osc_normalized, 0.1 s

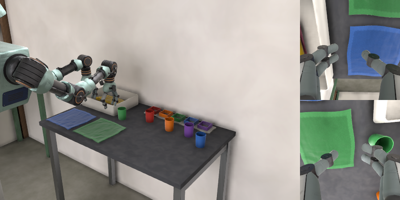R 633 -88 128, 0 6 -100, 100 -3 0, 46, tips 0 -32 146, 12 31 147, -12 31 147. L 638 93 128, 0 -6 -100, -100 2 0, 46, tips 0 32 145, 12 -31 146, -12 -31 147. Base. Camera -541 -1300 844, 73 57 -38, 61 -79 -1

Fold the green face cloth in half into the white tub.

[0.001, -0.002, -0.001, 0.000, 0.000, 0.000, 0.26, 0.000, 0.000, 0.000, 0.000, 0.000, 0.000, 0.000, 0.000, 0.000, 0.000, 0.000, 0.000, 0.000, 0.000, 0.000, 0.26, 0.000, 0.000, 0.000, 0.000, 0.000, 0.000, 0.000, 0.000, 0.000, -0.112, -0.120, 0.001]
